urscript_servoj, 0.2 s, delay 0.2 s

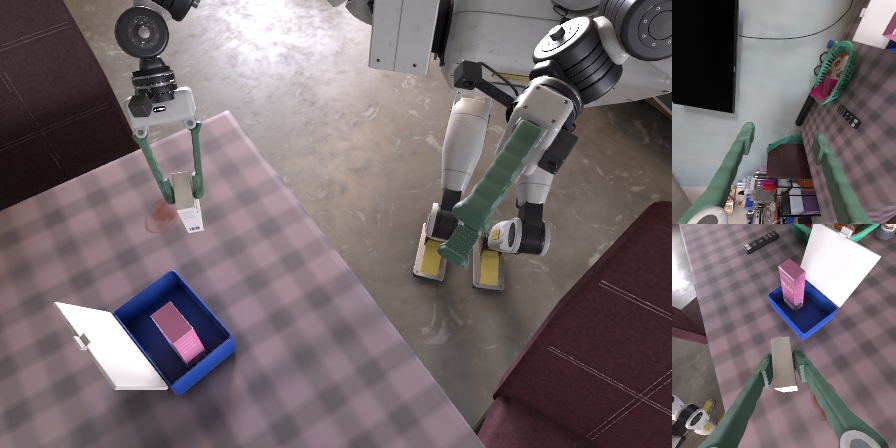R joints 55 132 -25 106 -24 39 -78, 564 -588 157, 53 26 -81, 44 -90 -1, 27. L joints 158 -4 -66 80 -70 -46 52, 729 -166 422, 90 -40 -17, -19 0 -98, 90. Torso joints 189. Camera 1040 -232 880, -54 -11 -84, -20 98 0
servoj([0.9560, 2.3084, -0.4373, 1.8521, -0.4111, 0.6863, -1.3579]) # right
rq_move(199) # right
servoj([2.7537, -0.0674, -1.1534, 1.3882, -1.2267, -0.8116, 0.9024]) # left
rq_move(71) # left
set_torso([0.189])

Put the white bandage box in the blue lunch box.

servoj([0.6457, 2.3166, -0.1138, 1.8285, -0.4735, 0.2557, -0.8614]) # right
rq_move(218) # right
servoj([2.7525, -0.0655, -1.1535, 1.3904, -1.2248, -0.8116, 0.9014]) # left
